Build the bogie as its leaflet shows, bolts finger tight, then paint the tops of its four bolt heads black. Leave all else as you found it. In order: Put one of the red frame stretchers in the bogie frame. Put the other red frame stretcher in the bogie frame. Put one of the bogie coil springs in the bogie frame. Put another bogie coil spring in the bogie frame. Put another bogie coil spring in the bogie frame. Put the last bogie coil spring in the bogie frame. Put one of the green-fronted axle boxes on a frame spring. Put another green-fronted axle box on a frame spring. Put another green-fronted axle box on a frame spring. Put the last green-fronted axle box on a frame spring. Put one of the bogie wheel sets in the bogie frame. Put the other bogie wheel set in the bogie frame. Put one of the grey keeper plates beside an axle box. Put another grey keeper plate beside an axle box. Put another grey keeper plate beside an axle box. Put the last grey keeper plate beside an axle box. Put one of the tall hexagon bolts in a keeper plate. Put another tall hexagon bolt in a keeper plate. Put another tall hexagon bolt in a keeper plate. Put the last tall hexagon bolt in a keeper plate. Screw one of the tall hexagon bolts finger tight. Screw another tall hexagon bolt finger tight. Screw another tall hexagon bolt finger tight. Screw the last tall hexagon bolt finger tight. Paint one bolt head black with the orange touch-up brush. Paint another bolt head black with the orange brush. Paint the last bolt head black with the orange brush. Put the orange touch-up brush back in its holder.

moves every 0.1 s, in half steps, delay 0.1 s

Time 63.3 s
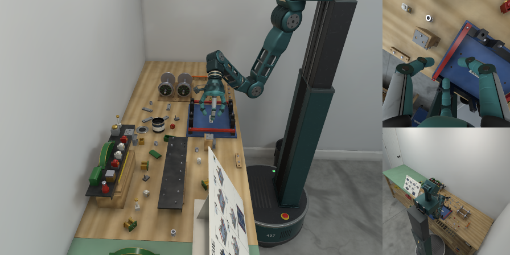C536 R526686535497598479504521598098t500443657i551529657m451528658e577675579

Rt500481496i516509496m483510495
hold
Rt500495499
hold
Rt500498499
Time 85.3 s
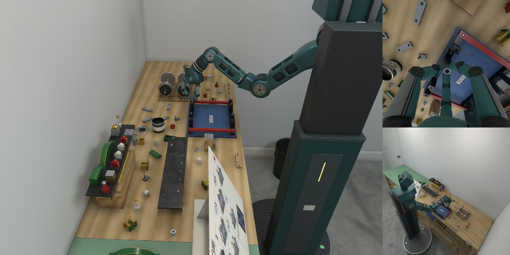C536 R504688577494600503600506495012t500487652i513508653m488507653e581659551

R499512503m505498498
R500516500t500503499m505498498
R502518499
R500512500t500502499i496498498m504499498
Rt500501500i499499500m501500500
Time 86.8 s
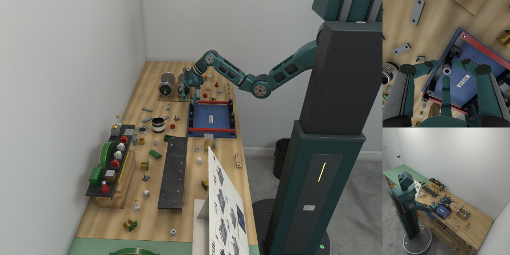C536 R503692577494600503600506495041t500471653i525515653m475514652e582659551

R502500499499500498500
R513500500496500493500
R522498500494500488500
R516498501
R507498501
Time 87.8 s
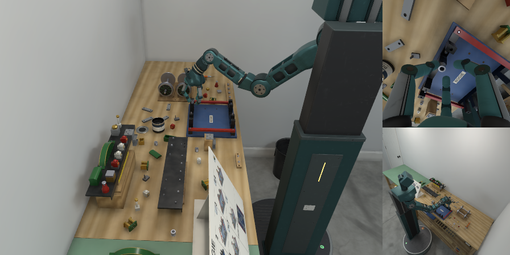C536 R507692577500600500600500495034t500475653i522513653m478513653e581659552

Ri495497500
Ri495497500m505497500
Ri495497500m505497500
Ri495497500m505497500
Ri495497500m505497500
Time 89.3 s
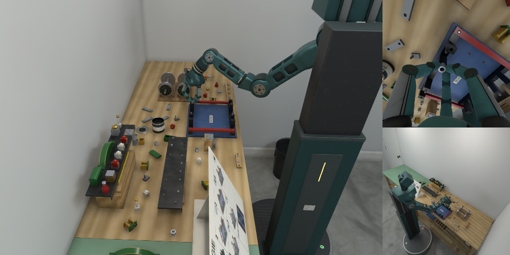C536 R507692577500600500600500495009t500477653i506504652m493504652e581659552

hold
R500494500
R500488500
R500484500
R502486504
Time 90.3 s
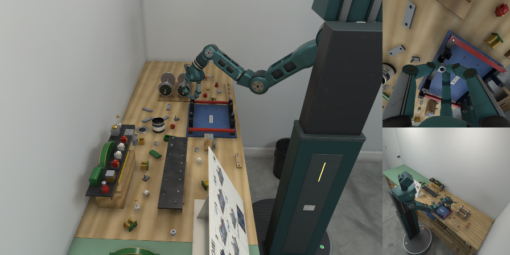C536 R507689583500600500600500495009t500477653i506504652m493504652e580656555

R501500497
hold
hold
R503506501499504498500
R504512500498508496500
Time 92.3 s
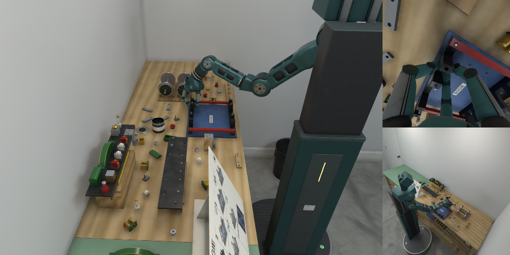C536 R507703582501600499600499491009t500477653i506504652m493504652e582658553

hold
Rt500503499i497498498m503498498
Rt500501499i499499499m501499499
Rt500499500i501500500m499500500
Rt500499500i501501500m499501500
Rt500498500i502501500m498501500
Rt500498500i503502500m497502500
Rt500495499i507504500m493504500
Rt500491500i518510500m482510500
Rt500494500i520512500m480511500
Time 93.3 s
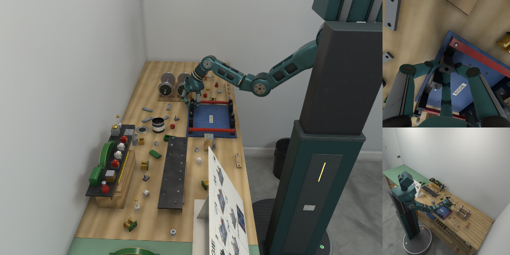C536 R507703582501600499600499491019t500471652i511506652m489506652e582659553

Rt500498500m484509500
Rt500503500i504502500m496502500
R502490499t500504500i498499501m502499501
R502478499t500505500m504498501
R500460500m503498500
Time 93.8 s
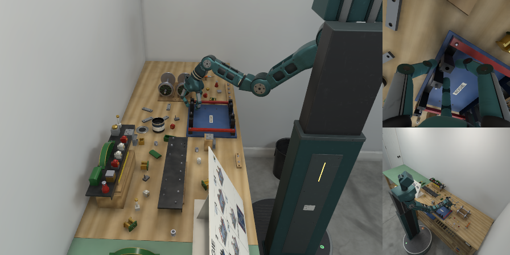C536 R506702582501600499600499491043t500470653i526515653m474515652e582658553

R500446500
R501436502
R501438502
R500462500
R500484500
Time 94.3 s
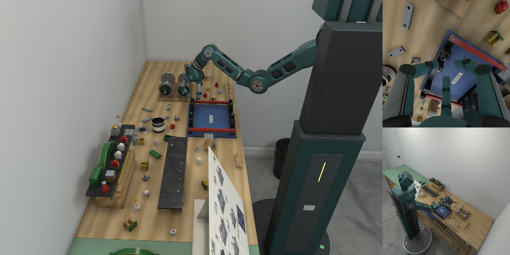C536 R506688582501600500600499491039t500473653i524514653m476514652e579656555

hold
hold
R508482503500502500500t500503500i497498500m502499500
R522464507500504500500t500505500i495497500m504498500
R555460523500510500500m504498500
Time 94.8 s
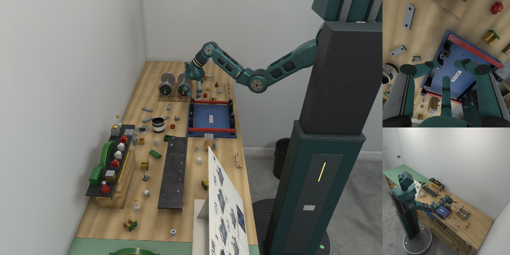C536 R508684583501600500600499490034t500475653i522513653m478513652e579655556

R588472536500514500500t500501500i498499499m501499500
R611484544500518500500t500504499i495497498m504498499
R616494546500522500500t500501500i499499500m502499500
R616500546499524498500
R615502544499524498500
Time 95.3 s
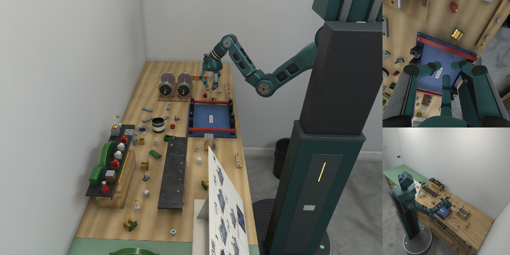C536 R531680592500600500597500476026t500479652i518510652m481511652e589662558

R615502544501526497500
R614502547501528497500
R608500557499530498500
R602500567500532500500
R598500573502532499500
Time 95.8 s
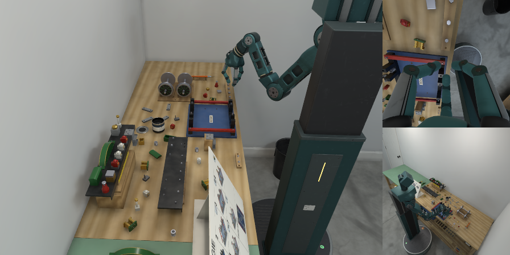C536 R562680606500600499587500451026t500479652i519511653m481511652e607669562

R598500576501534497500
R599500570499534498500
R603500564500534500500
R608500557502532499500
R610500551502532499500
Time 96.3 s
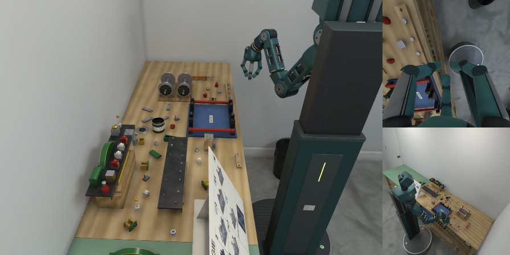C536 R588680623500600500569500427026t500479652i519511653m481511652e618669568

R613500545502534499500
R615500540500534500500
R618500532499534498500
R618500524501534497500
R621500516502532499500
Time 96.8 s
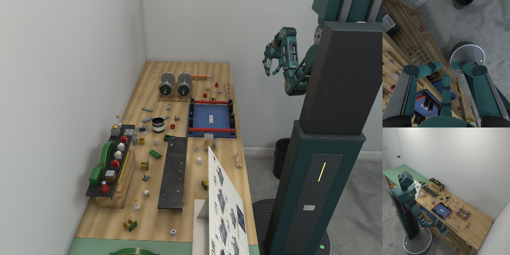C536 R615680632500600499547500412026t500479652i519511653m481511652e627669571

R617500509502532499500
R597500504500526500500
R565500500499518498500
R531500500499510498500
R512500501
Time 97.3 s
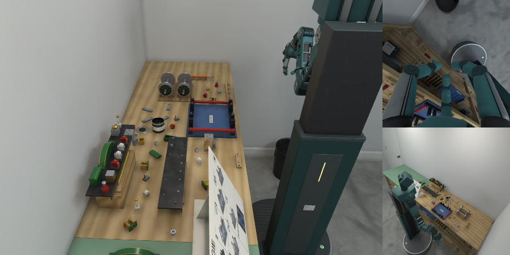C536 R639680634499600500526500403026t500479652i519511653m481511652e638669571

hold
hold
hold
B494500500
B483500500
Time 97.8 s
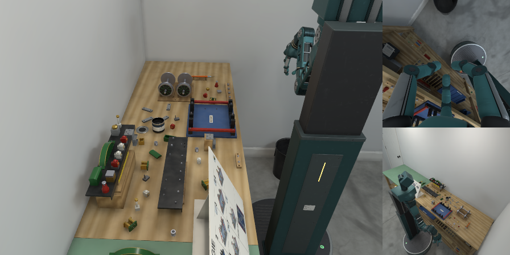C536 R639680634500600500525500403026t500479652i519511653m481511652e638669571

B470500500
B458500500
B448500500
B440500500
B435500500
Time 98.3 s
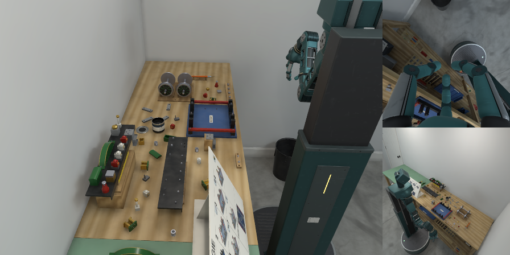C536 R638680611500600500525500403026t500478652i519511653m481511652e637669549

B431500500
R499500498 B430500501
B432500501
B436500501
B443500500
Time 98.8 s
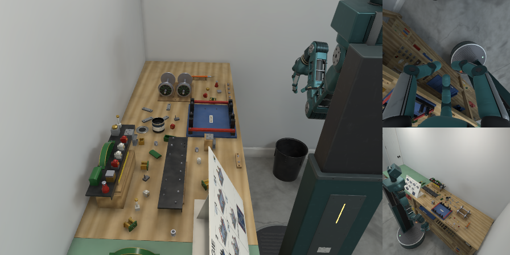C536 R636680580500600500525500403026t500478652i519511653m481511652e636669520

R500502504 B452500500
B463500500
B475500500
B487500500
B496500502
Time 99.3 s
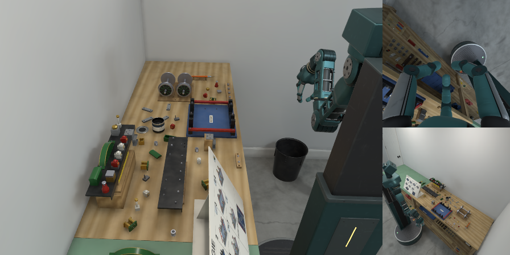C536 R635679559500600500525500403026t500478652i519511653m481511652e634669497

B501500507
B502500515
B502500523
B502500530
B503500537
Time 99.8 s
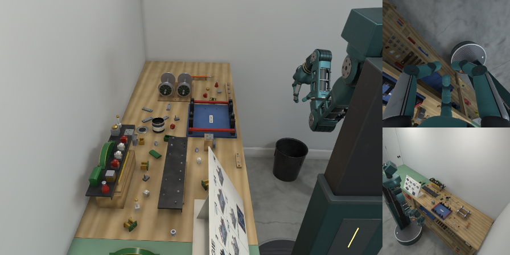C536 R629680560500600500530500405026t500478652i519511653m481511652e632669497

R498500501 B503500543
R499502503500498500500 B503500549
R498500501 B504500555
B505500561
R498500499 B505500566
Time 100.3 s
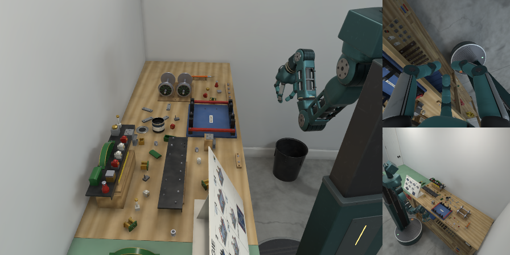C536 R605680560500600500548500412026t500478652i519511653m481511652e619669499

B505500571
B505500575
B506500578
B506500582
B507500586
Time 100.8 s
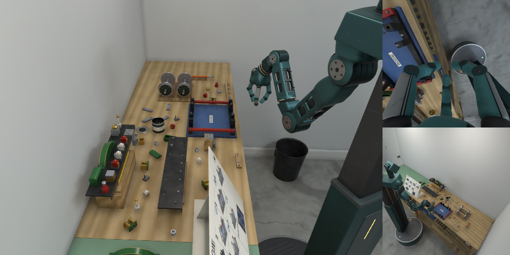C536 R572680552500600500570500428026t500478652i519511653m481511652e603669497

B506501588
R498498498 B507501590
B506501590
B507501590
B507501591
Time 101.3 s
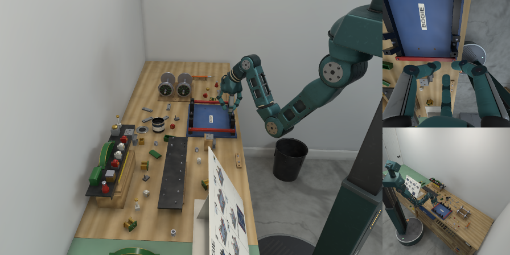C536 R541680534500600500587500451026t500478652i519511653m481511652e588669491

B507501590
B506501588
B506501586
B506501584
R502500501 B506501581
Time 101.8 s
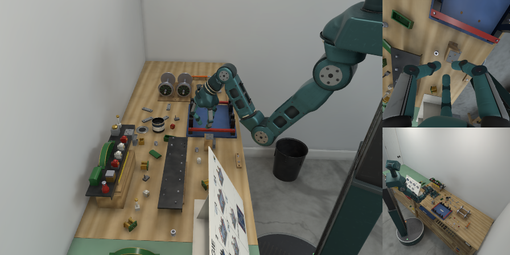C536 R512680502500600500599500483026t500478652i519511653m481511652e569669476

B506501577
B505501573
B505501568
B504501563
B504500558
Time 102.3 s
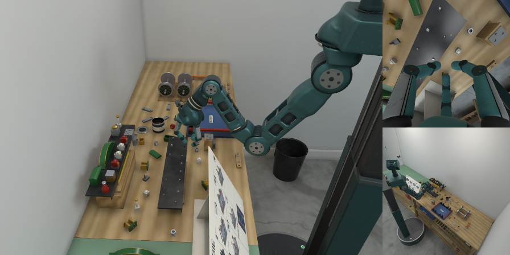C536 R500680476500600500600500506026t500478652i519511653m481511652e562669465

B504500552
B504500546
B503500540
R499500503 B502500533
B501500526
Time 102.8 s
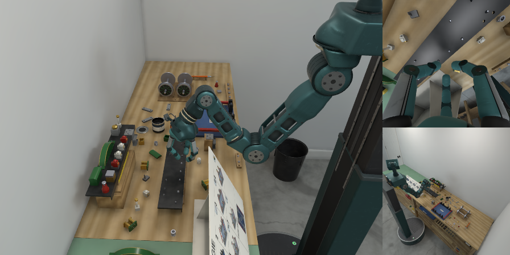C536 R494680456500600500597500523026t500478652i519511653m481511652e558669454

B501500518
B501500511
R501500502
hold
hold
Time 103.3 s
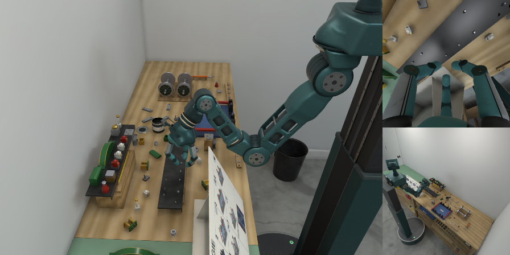C536 R494680450500600500596500528026t500478652i519511653m481511652e557669451

hold
hold
E493500
E475500
E449500
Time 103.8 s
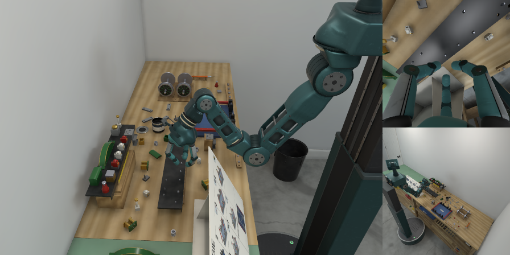C536 R494680450500600500596500528026t500478652i519511653m481511652e557669451

E418500
E389500
E364500
E344500
E331500
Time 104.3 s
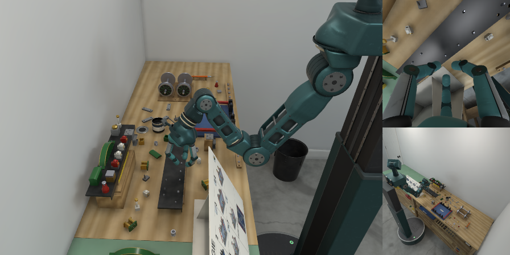C536 R494680450500600500596500528026t500478652i519511653m481511652e557669451

E325500
E327500
E337500
E353500
E376500
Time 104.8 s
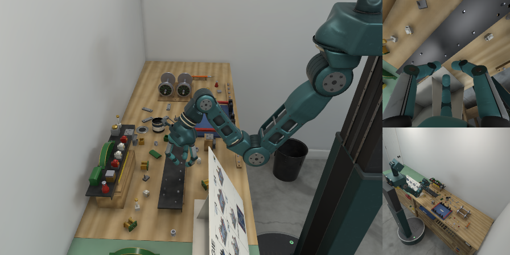C536 R494680450500600500596500528026t500478652i519511653m481511652e557669451

E403500
E436500
hold
hold
hold
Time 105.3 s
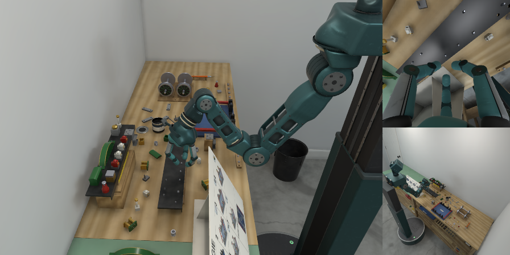C536 R494680450500600500596500528026t500478652i519511653m481511652e557669451

hold
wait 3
R491502518501502502500t500496500i503502500m497502500
R481504539
R468506568501504504500
R458508590502504506500
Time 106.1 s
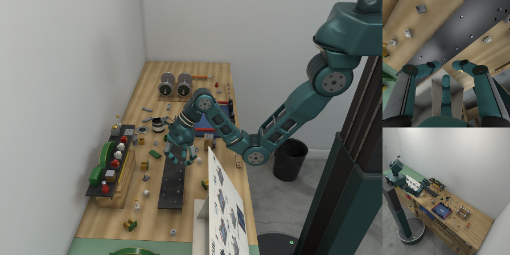C536 R492680454500600500596500527031t500476652i520512653m479512652e556669452

R451510601502504506500
R451512601502502506500
R451510601504500507500
R453510599505500506500
R453510599505498506500
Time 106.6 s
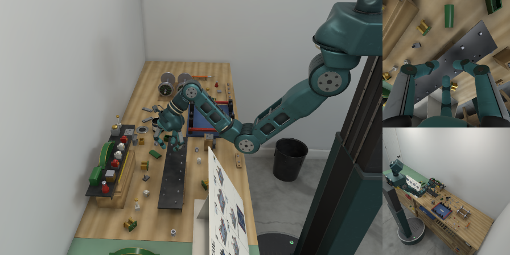C536 R481683478495600502597504525034t500475652i522512653m478513652e551664463

R453510599504498507500
R451512601504496507500
R452516598504496507500
R456532591505496506500
R462548579504496505500
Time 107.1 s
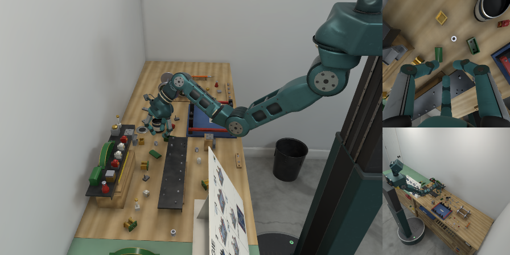C536 R467687506490599505596509527034t500475652i522512653m478513652e543652479

R474554553503496503500
R486548524
R497530505
R500512500
hold
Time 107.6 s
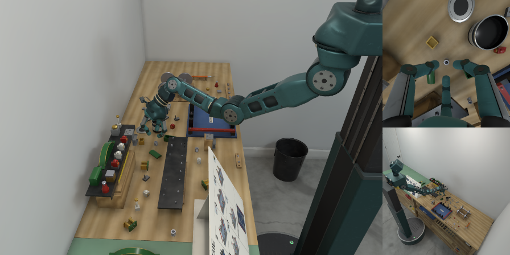C536 R463697516488599506595509530034t500475652i522512653m478513652e542648483

hold
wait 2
R499500498
hold
R499498498
hold
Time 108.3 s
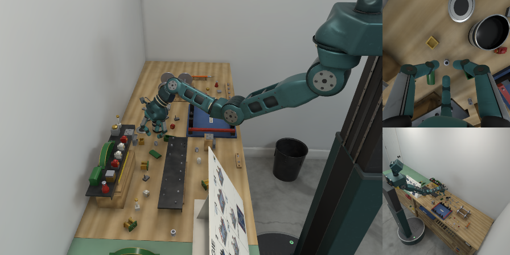C536 R462697516488599506595510530034t500475652i522512653m478513652e542648482

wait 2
R500516500499500498500
R502532499498500494500
R502542499495500491500
R499540498495500491500
R499540498
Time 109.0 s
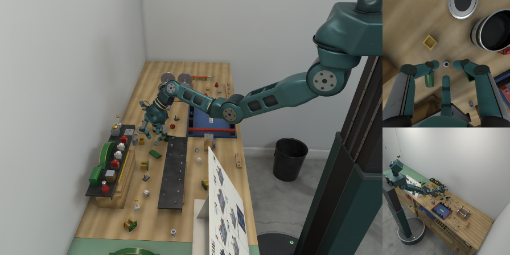C536 R463704515492600504595506529034t500475652i522512653m478513652e539645484

R499534498
R502524499
R500514500
hold
R500502500
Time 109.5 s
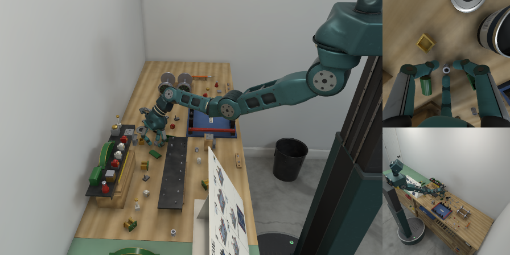C536 R463710515494600503595505529034t500475652i522512653m478513652e539643484

hold
Rt500505500i495497500m504498500
R500500500
Rt500505500i495497500m504498500
Rt500505500i495497500m504498500
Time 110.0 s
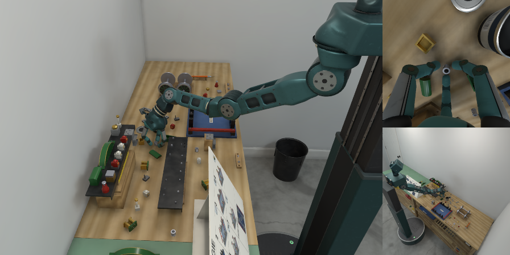C536 R463710515494600503595505529027t500478652i519511653m481511652e539643484

Rt500505500i495497500m504498500
Rt500505500i495497500m504498500
Rt500505500i495497499m504498500
Rt500505500i495497499m504498500
Rt500501499i498499499m501499499
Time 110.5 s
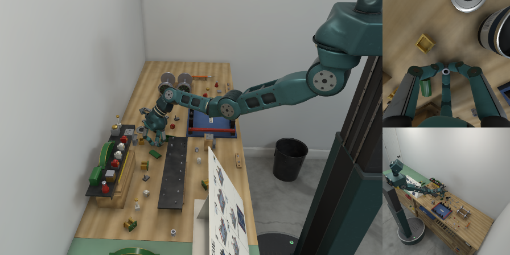C536 R463710515494600503595505529013t500485653i512507653m486508653e538643484

Rt500502498i496498497m504498497
hold
Ri496498498m504498498
hold
Ri497498499m503498499
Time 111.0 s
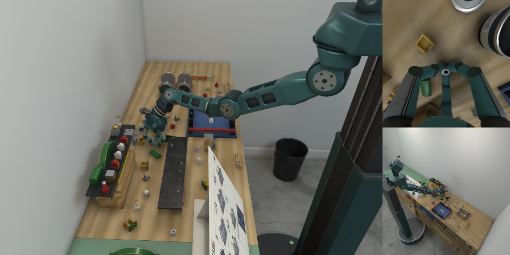C536 R463710515494600503595505529012t500486652i511506652m486508652e538643484

hold
hold
R500492500
R500484500
R500480500
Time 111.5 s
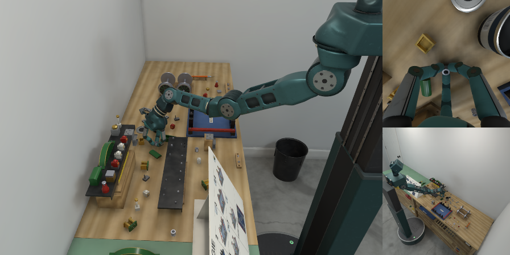C536 R463710515494600503595505529012t500486652i511506652m486508652e539643484

R501476502
R508460506500502500500
R516444516500504500500
R535440533500508500500
R554446549500512500500
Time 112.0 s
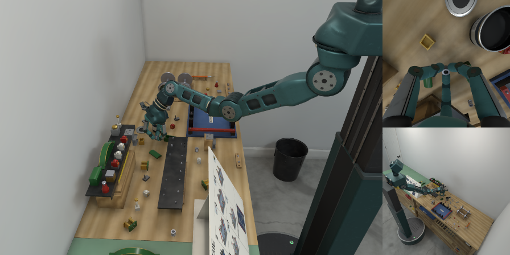C536 R465700517493600503596505528012t500486652i511506652m486508652e542646485

R567460561499516498500
R571472566499518498500
R573478569499518498500
R573480569500518500500
R573480569500518500500
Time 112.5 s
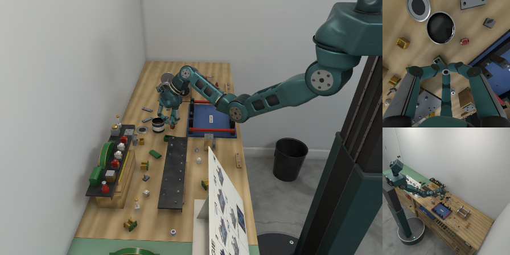C536 R482691533494600504599506513012t500486652i511506652m486508652e551651491

R573482569500520500500
R573480569500520500500
R568484566502518499500
R550498547500512497500
R526512525499508498500
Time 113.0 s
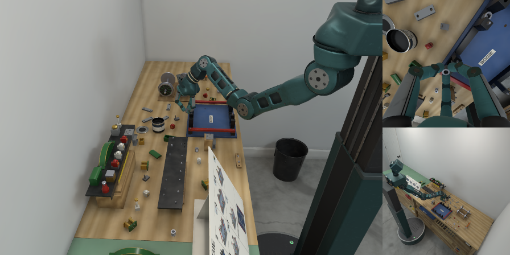C536 R499687549494600505600506498012t500486652i511506652m486508652e559652497

R509514508
hold
hold
R500500500
R500500500502500499500
R500502503i497499499m504497498
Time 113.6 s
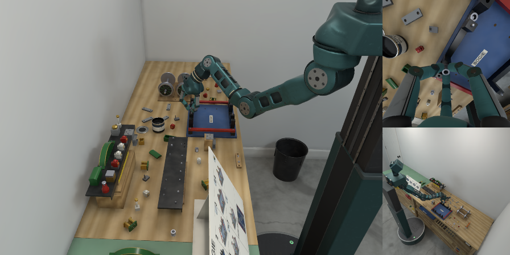C536 R503689552495600504600505495012t500486652i511506652m486508652e561652498

R498506504503500497500
R498504504
hold
hold
hold
